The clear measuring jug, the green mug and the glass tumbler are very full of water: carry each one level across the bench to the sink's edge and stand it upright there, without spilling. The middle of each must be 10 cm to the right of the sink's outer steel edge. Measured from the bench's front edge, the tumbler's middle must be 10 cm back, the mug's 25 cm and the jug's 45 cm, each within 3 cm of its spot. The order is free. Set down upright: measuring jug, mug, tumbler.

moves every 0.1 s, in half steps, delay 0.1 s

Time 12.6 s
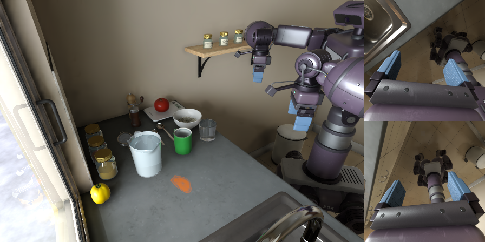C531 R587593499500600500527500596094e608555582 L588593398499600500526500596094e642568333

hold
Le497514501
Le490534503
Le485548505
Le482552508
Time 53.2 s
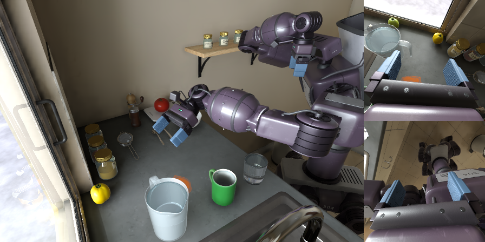C531 R614575465500600500527500596094e585560541 L482601396431549447440503580094e579582364

hold
hold
hold
hold
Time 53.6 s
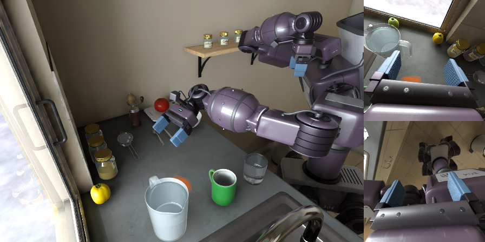C531 R614575465500600500527500596094e585560541 L482601396431549447440503580094e579582364

done
